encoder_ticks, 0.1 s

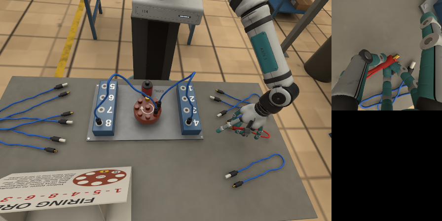R joints -38 69 54 -8 62 -137, 618 392 873, 0 -16 -99, -100 2 0, 12, tips 0 -14 145, 91 -30 145, 8 12 145, -8 12 145, -90 -29 145. Torso joints 755. Base. Camera 988 10 1537, -54 9 -84, -2 99 12
1620,2832,2667,1958,2759,487,12,0,-14,145,91,-30,145,8,12,145,-8,12,145,-90,-29,145,755,0,0,2048

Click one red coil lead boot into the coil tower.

1624,2804,2697,1968,2755,496,0,0,11,127,92,-30,144,-3,-7,131,3,-9,130,-90,-29,145,755,0,0,2048
